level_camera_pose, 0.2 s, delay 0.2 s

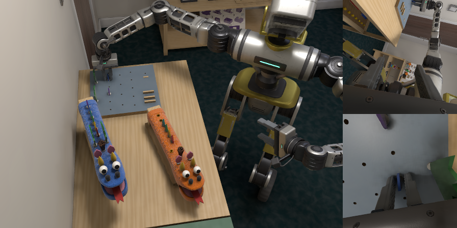R -293 1068 1150, 0 100 0, -99 0 -17, 18. L 322 904 712, -56 31 77, -17 -95 25, 56. Base. Camera 1107, 0 76 65, 100 -1 0
R427767538500600500401500483018 L580726428444531577483405525056 B500500500

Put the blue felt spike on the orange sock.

R427767538501600500401500483000
